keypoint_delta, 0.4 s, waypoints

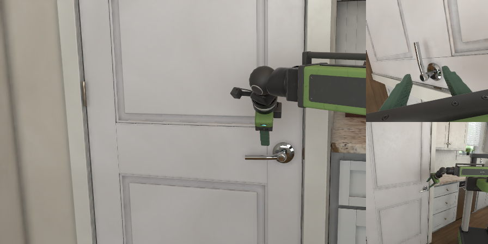R 236 326 1408, 14 68 72, 17 -73 66, 63. Camera 1305, -1 20 98, 100 3 0

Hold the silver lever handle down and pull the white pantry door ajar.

R500597499501498503500495501
